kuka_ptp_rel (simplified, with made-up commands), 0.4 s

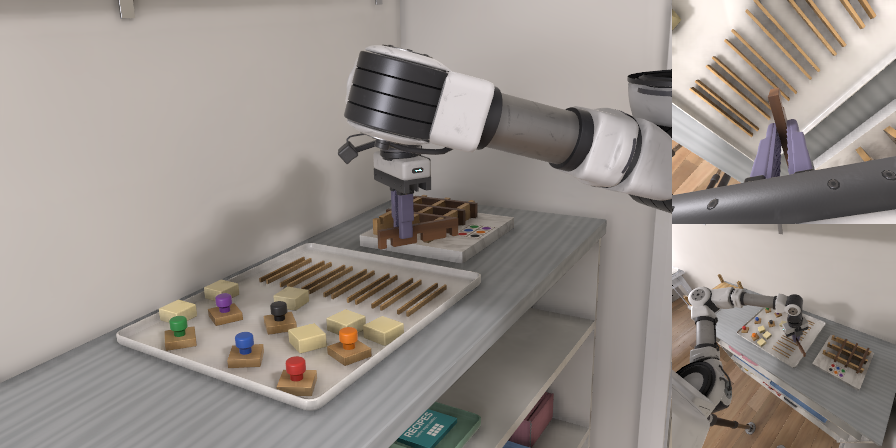R joints -49 108 88 120 73 83 -122, 644 -87 92, 0 0 -100, 79 -62 0, 9. Torso joints 607. Base. Camera 168 886 435, 50 -81 -29, -86 -51 -6

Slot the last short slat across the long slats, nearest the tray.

PTP_REL {A1 8.79, A2 -1.09, A3 0.21, A4 -7.83, A5 0.58, A6 2.04, A7 14.78}
GRIP(0.0)
